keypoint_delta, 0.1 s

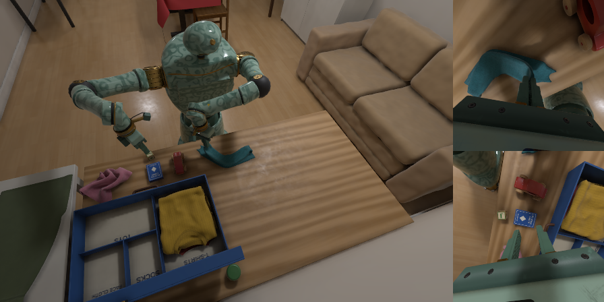R -313 707 463, 17 99 2, 73 -12 -68, 33. L -69 840 581, 16 98 -10, -82 19 53, 3. Base. Camera 1677, 3 84 54, 100 -4 0

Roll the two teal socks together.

R500500500 L487519510498500503505498498 B500500500
